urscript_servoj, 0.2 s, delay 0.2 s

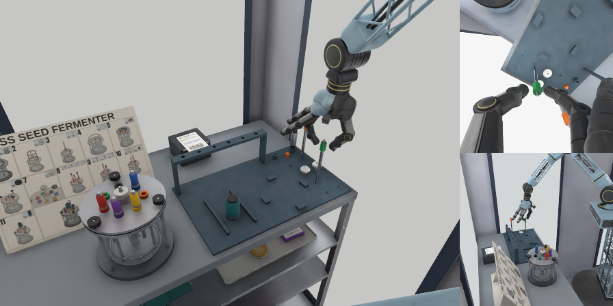R joints 30 44 27 103 -32 35 -35, 741 -120 167, 10 -1 -100, 63 77 5, 29, tips 0 -27 176, 30 121 160, 0 25 178, -30 125 157. Torso joints 647. Camera 2 285 690, 81 -12 -58, -16 -99 -1
servoj([0.5259, 0.7631, 0.4690, 1.8027, -0.5650, 0.6046, -0.6072])
rq_move(206)
set_thumb([0.000, -0.027, 0.176])
set_index([0.030, 0.121, 0.160])
set_middle([0.000, 0.025, 0.178])
set_ring([-0.030, 0.125, 0.157])
set_torso([0.647])

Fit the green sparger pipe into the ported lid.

rq_move(228)
set_thumb([0.000, -0.020, 0.176])
set_index([0.030, 0.125, 0.156])
set_middle([0.000, 0.019, 0.178])
